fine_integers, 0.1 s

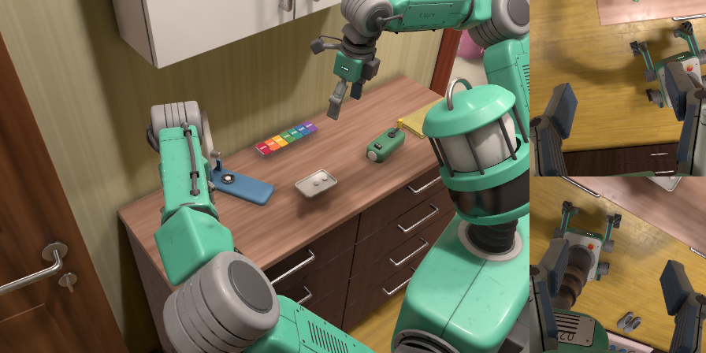R 419 -136 389, 10 1 -99, 3 -100 -1, 79. L 509 246 317, 7 -4 -100, -15 -99 3, 76. Base. Camera -24 661 1023, 47 -56 -68, -78 -63 -2
41945,-13626,38915,-31286,-388,-1596,7878,50881,24615,31692,30946,-2262,1091,7601,0,0,0

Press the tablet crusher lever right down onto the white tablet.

46418,-12369,36377,-31019,-655,-3260,3887,53278,20391,29326,30300,-4363,2120,3599,18,19,0
